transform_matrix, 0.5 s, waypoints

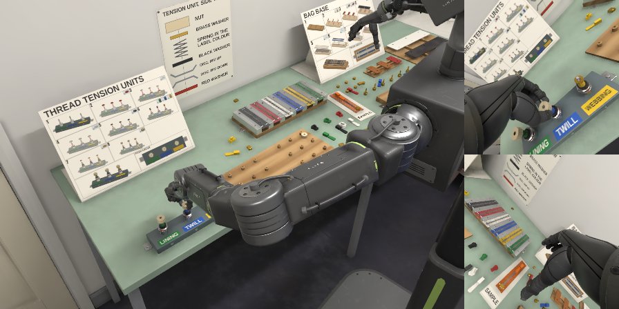R 442 -358 291, 0 0 -100, 100 0 0, 81, tips 13 -10 103, 18 89 104, 3 90 105, -11 90 102, -24 88 86. L 501 424 81, -1 0 -100, -97 23 1, 12, tips 14 -26 104, 20 -51 106, 4 -51 105, -8 -34 49, -18 -34 44. Base. Camera -157 873 933, 54 -53 -65, -72 -69 -4
right matrix: 0.000 1.000 -0.002 0.442 1.000 0.000 0.002 -0.358 0.002 -0.002 -1.000 0.291; gripper: 0.081; thumb: 0.013 -0.010 0.103; index: 0.018 0.089 0.104; middle: 0.003 0.090 0.105; ring: -0.011 0.090 0.102; little: -0.024 0.088 0.086
left matrix: -0.228 -0.974 -0.009 0.501 -0.974 0.228 0.004 0.424 -0.002 0.009 -1.000 0.081; gripper: 0.012; thumb: 0.014 -0.026 0.104; index: 0.020 -0.051 0.106; middle: 0.004 -0.051 0.105; ring: -0.008 -0.034 0.049; little: -0.018 -0.034 0.044
base: 0.000 0.000 0.000

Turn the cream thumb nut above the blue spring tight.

right matrix: 0.000 1.000 -0.001 0.442 1.000 0.000 0.001 -0.358 0.001 -0.001 -1.000 0.291
left matrix: -0.622 -0.783 -0.001 0.501 -0.783 0.622 0.005 0.425 -0.004 0.004 -1.000 0.082; gripper: 0.000; thumb: 0.011 -0.041 0.099; index: 0.018 -0.041 0.102; middle: 0.004 -0.043 0.101; ring: -0.008 -0.035 0.047; little: -0.018 -0.035 0.043
